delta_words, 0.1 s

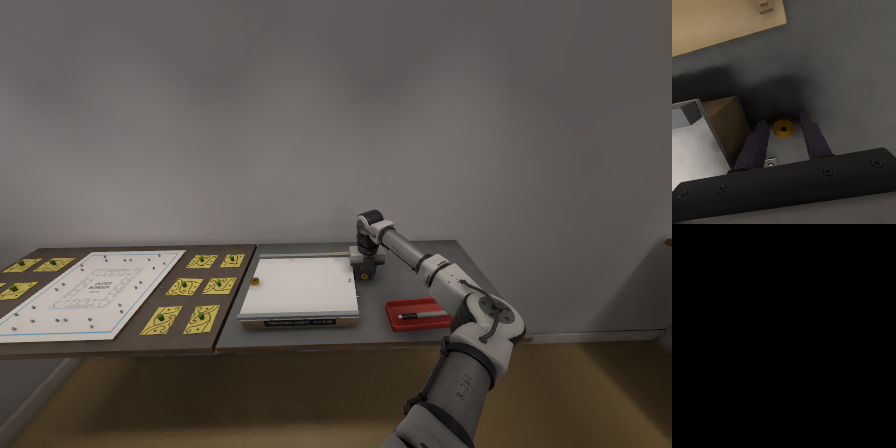R 100 576 557, 0 100 0, 100 0 6, 40. Base. Camera 590, 0 54 84, 100 0 0

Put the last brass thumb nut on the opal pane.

R right 0 close 40 B500500500
